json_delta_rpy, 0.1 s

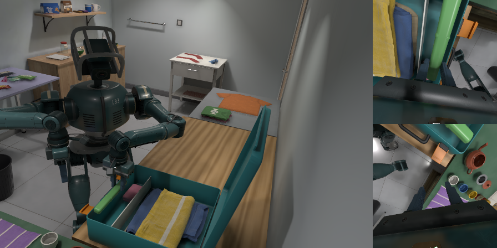R 431 -194 1003, 11 2 -99, 99 0 11, 50. L 468 -9 933, -5 -2 -100, -71 -70 5, 29. Base. Camera 1319 -182 1646, -79 42 -45, 42 90 9

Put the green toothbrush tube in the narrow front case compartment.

{"left": {"position": {"x": 0.4, "y": -0.5, "z": -9.5}, "rotation": {"roll": 0.2, "pitch": 0.6, "yaw": 0.0}, "grip": 0.22}}
